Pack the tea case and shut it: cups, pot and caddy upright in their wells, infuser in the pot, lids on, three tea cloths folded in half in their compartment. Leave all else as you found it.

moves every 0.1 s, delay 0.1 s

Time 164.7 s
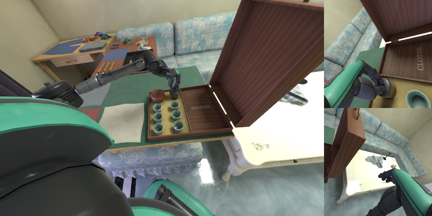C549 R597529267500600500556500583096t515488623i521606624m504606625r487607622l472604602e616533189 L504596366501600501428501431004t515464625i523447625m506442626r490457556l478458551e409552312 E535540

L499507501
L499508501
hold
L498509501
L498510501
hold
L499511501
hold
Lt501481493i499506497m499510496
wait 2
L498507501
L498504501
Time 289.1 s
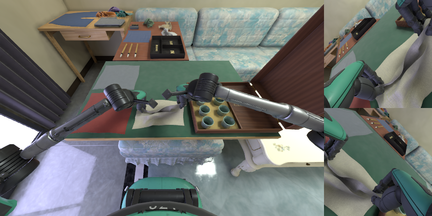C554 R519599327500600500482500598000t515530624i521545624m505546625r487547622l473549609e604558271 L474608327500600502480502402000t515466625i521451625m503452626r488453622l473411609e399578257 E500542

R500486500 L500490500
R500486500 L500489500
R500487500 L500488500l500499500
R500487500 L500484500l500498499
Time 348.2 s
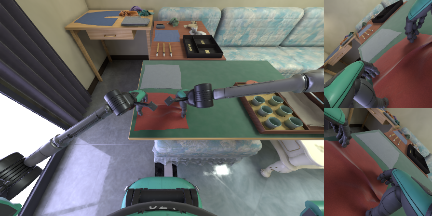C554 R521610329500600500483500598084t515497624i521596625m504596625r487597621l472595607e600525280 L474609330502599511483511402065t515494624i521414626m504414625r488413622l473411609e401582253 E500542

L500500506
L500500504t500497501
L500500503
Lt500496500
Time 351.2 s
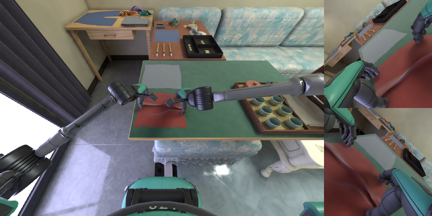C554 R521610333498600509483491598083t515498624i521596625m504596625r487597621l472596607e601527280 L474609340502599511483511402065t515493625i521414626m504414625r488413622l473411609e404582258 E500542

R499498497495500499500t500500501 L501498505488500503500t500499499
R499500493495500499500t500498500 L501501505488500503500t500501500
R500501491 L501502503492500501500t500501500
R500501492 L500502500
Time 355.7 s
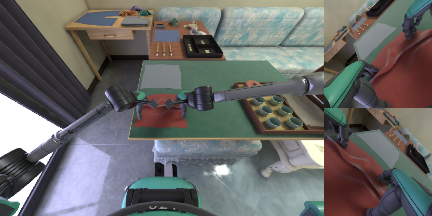C554 R521610327500600501483499598079t515500625i521593625m504594625r487595621l472593608e601526280 L474610326500600500482500402090t516505624i521401626m504400625r488400622l472403606e401581255 E500542

Rt500504500i500495500m500495500r500495500l500496500 Lt500494500i500496498m500505500r500505500l500506501
Rt500504500i500495500m500495500r500495500l500496500 Lt500494500i500494498m500505500r500505500
Rt500504500i500495500m500495500r500495500l500496500 Lt500494500i500491498m500505500r500505500l500504500
Rt500504500i500495500m500495500r500495500l500495500 Lt500494500m500505500r500505500l499504500
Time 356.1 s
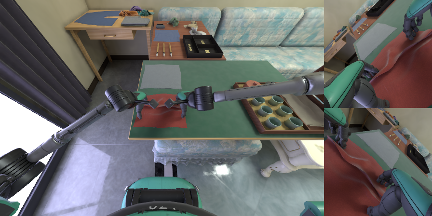C554 R521610327500600501483499598067t515505625i521587625m504587625r488588621l472586609e601526280 L474610326500600500482500402077t515498624i521405627m504407625r488407622l473414609e401581255 E500542

Rt500504500i500495500m500495500r500495500 Lt500495500m500505500r500505500l499505500
Rt500504500i500495500m500495500r500495500l500496500 Lt500495500m500505500r499505500l500504500
Rt500504500i500495500m500495500r500495500l500496500 Lt500495500m500505500r499505500l500504500
Rt500504500i500495500m500495500r500495500l500496500 Lt500495500m500505500r500505500l500505500
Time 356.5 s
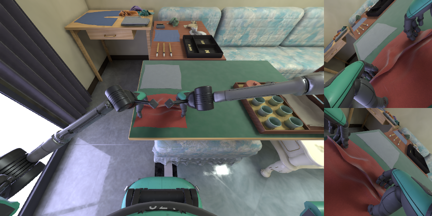C554 R521610327500600501483499598058t515509625i521581625m504582625r488582621l472581609e601526280 L474610326500600500482500402072t515492624i521399626m504412625r488413622l472418609e401581255 E500542

Rt500505500i500495500m500495500r500495500l500496500 Lt500496500m500505500r500505500
Rt500505500i500495500m500495500r500495500l500496500 Lt500496500m500505500r500505500l500504500
Rt500505500i500495500m500495500r500495500l500495500 Lt500497500m500505500r500505500l500505500
Rt500505500i500495500m500495500r500495500l500495500 Lt500497500m500505500r500505500l500505500
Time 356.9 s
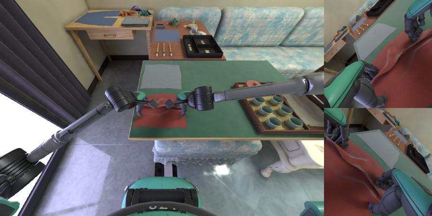C554 R521610327500600501483499598046t515514625i521574625m504575625r488575621l472575609e601526280 L474610326500600500482500402062t515486624i521398626m504419625r487420622l472424609e401581255 E500542

Rt500505500i500495500m500495500r500495500l500495500 Lt500497500m500505500r500505500l500505500
Rt500505500i500495500m500495500r500495500l500495500 Lt500497500m500505500r500505500l500505500
Rt500506500i500495500m500495500r500495500l500495500 Lt500497500m500505500r500505500l500505500
Rt500506500i500495500m500495500r500495500l500495500 Lt500497500m500505500r500505500l500505500
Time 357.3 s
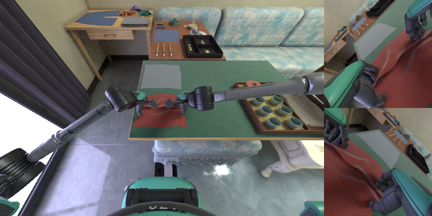C554 R521610327500600501483499598036t515518625i521569625m504570625r488570621l472570609e601526280 L474610326500600500482500402057t515483624i521398626m504424625r487425622l472430609e401581255 E500542

Rt500506500i500495500m500495500r500495500l500494500 Lt500497500m500505500r500505500l501506500
Rt500506500i500495500m500495500r500495500l500494500 Lt500497500m500506500r500505500l501506500
Rt500507500i500495500m500495500r500495500l500494500 Lt500497500m500506500r500505500l500506500
Rt500507500i500495500m500495500r500495500l501494500 Lt500497500m500506499r500505500l500505500
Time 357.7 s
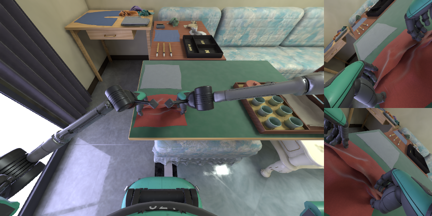C554 R521610327500600501483499598023t515524625i521562626m504563625r488563622l472562609e601526280 L474610326500600500482500402050t515479624i521398626m504431626r487432622l473437609e401581255 E500542

Rt500507500i500494500m500495500r500495500l501494500 Lt500497500m500506499r500505500l500505500
Rt500508499i500494500m500495500r500495500l500494500 Lt500496500m500505500r500505500l500506500
Rt500508499i500494500m500495500r500495500l500494500 Lt500496500m500504500r500505500l500506500
Rt500508499i500493499m500495500r500495500l500494500 Lt500496500m500504500r500505500l500506500
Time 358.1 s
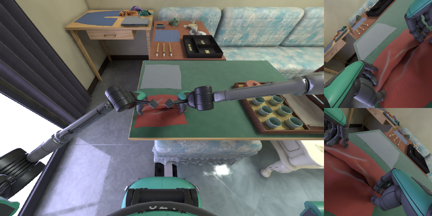C554 R521610327500600501483499598011t515531625i521556626m504557625r488557622l472554610e601526280 L474610326500600500482500402042t515476624i521398626m504439625r487438622l472444609e401581255 E500542

Ri500493499m500495500r500495500 Lt500496500m500505500r500505500l500505500
Rt500506499i500493498m500494499r500495500 Lt500496500m500505500r500505500
Rt500503499m500493499r500495500 Lt500496500m500505500r500506500
Rt500506499i500497499m500498499r500496500 Lt500496500m500505500r500506500
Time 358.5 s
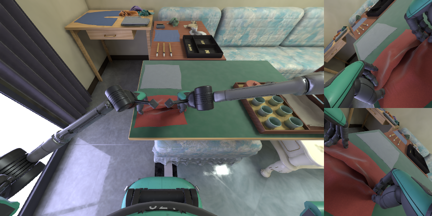C554 R521610327500600501483499598002t515534625i521551626m504552626r487551622l472549610e601526280 L474610326500600500482500402035t515471624i521398626m504444625r487444622l472451610e402582255 E500542

Rt500511497i500495498m500498498 Lt500496500m500505500r500506500
Rt500514496i499494498m500498498 Lt500496500m500505500r500505500
Lt499495500m500506500
Lt499495500
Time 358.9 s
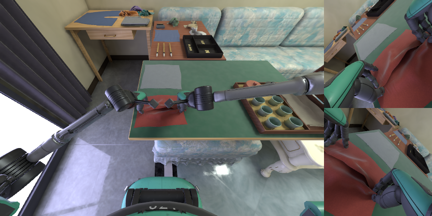C554 R521610327500600501483499598001t516535625i521551626m504551625r487547622l472548610e601526280 L474610326500600500482500402029t516468625i521398626m504448626r487451622l472451610e402581255 E500542

Lt499495499m500504499
Lt499494499
Lt499494499
hold
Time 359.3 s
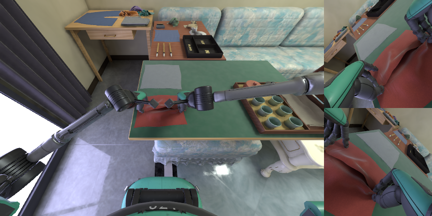C554 R521610327500600501483499598000t515536625i521550626m504550625r487547622l472548610e601526280 L475609326500600500482500402024t516464625i521398626m503451627r487453622l472451609e402581255 E500542

Lt499495500
Lt499494499
Lt499493499
Lt498493499
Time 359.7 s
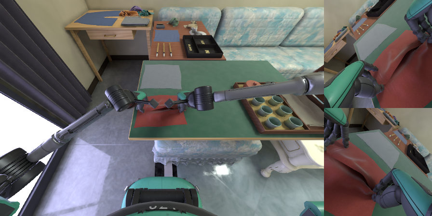C554 R521610327500600501483499598000t515536625i521550626m504550625r487547622l472548610e601526280 L475609326500600500482500402021t517461625i521398626m503450627r487453622l472451609e402581255 E500542

Lt498496499r500493500l499495500
Lt499494497i500501500m501505497r500477500l500478500
Lt499490496i500503501m501506497l501478500
hold
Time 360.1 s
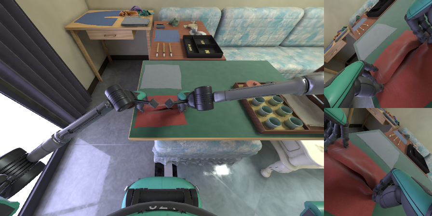C554 R521610327500600501483499598000t515536625i521550626m504550625r487547622l472548610e601526280 L475609327500600500482500402019t517459625i521399626m503450627r487445622l471445610e402581255 E500542

hold
hold
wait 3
R500499500t501510497i500495498m500499499r500502500l500502500 L500500500t499496498i500503501m501504498r500501500
R500498500t500503498i501504500m500506500r499509500l499507500 L500499500t499504500i500515502m500496499r500502500l500501500
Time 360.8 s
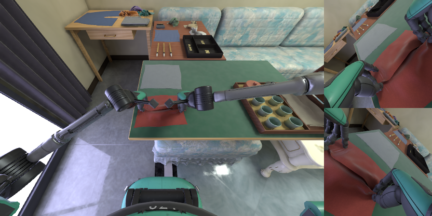C554 R521610327500600501483499598000t515536625i521550626m504550625r487547622l472548610e601526280 L474609327500600500482500402015t517456624i521401626m503450627r487430622l473428609e401581255 E500542

Rt500495499i500509499m500513500r500516500l499516500 Lt498514501i500526501m500487500r500503500l500502500
Rt500492499i500517500m500514500r500519501l500517500 Lt498517501i500527498m500483500l500503500
Rt500491500i500515499m500511500r501512500 Lt499515501m500487499
Ri500510500l501507500 Lt500490500i500484498m501515498r500499500l500499500
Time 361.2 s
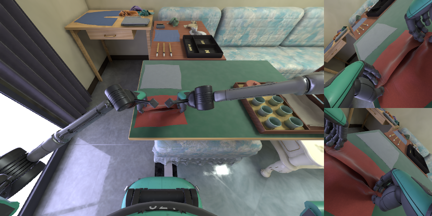C554 R521610327500600501483499598016t515530624i521560625m504563625r487564622l472565610e601525280 L474609326500600500482500402021t515469625i521429627m504436627r487433622l473431610e402581255 E500542

Rt500498500 Lt500502500i500502499m500500499r500500499l500500499
Lm500497499
Rt500499500i500501500r500501500l500501500 L500499500t500506499i500515499m500492499r500503500l500503500
R500496500 L500497500t500505500i500504500m500494500r500499500l500499500
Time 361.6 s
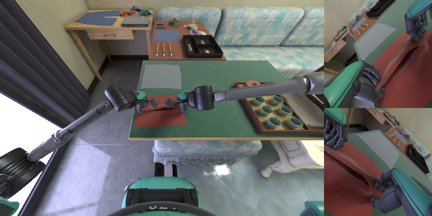C554 R521610327500600501483499598025t515527624i521566625m504567625r488567622l472569610e601525280 L474609326500600500482500402020t515469625i521429626m504438625r487433621l473431609e402581255 E500542

R499493500 L500494500t500503500
R499491500 L500493500m500498500r500498500l500498500
R500491501t500496500i500503500m500504500r500504500l500504500 L500493501t500502500i500498500m500498500r500498500l500498500
R500491502t500491500i500509500m500510500r500509500l500510500 L499493501t500507500i500493500m500493500r500493500l500493500
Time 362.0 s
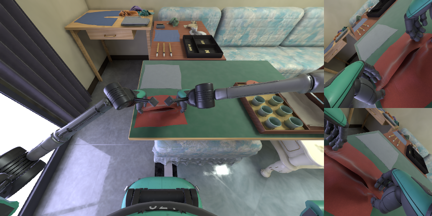C554 R521607327500600501483499598026t515526624i521567625m504567625r488568622l472569610e601524279 L474607327500600500482500402026t515474625i521433626m504433625r487432621l472430609e402581256 E500542

R500493503499500500500t500486500i500514500m500515500r500513500l500514500 L499494501t500512500i500488500m500488500r500488500l500488500
R500495504498500500500t500483500i500517500m500517500r500517500l500517499 L500495502t500516500i500484500m500484500r500486500l500484500
R500498504498500500500t500482500i500518500m500517500r500517500l501513498 L500496503499500500500t500518500i500483500m500483500r500484500l501487500
R500499504498500500500t500482500i500518500m500517500r500517500l501512497 L499498503498500500500t500518500i500482500m500482500r500482500l501488498
